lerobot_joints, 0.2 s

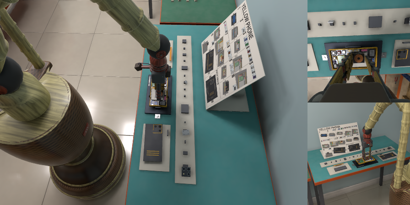R joints -24 19 30 99 -1 32 17, 510 209 49, 0 -1 -100, 13 -99 1, 44. Torso joints 180. Base. Camera 612 -294 835, -13 49 -86, 98 19 -3
{"j1.pos": -23.7, "j2.pos": 18.5, "j3.pos": 30.3, "j4.pos": 99.5, "j5.pos": -0.9, "j6.pos": 31.6, "j7.pos": 17.0, "grip.pos": 34, "t1.pos": 179.8, "forward.pos": 0.0, "left.pos": 0.0, "turn_left.pos": 0.0}

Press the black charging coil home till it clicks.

{"j1.pos": -24.9, "j2.pos": 18.5, "j3.pos": 30.0, "j4.pos": 99.2, "j5.pos": -0.1, "j6.pos": 31.9, "j7.pos": 17.6, "grip.pos": 34, "t1.pos": 179.8, "forward.pos": 0.0, "left.pos": 0.0, "turn_left.pos": 0.0}
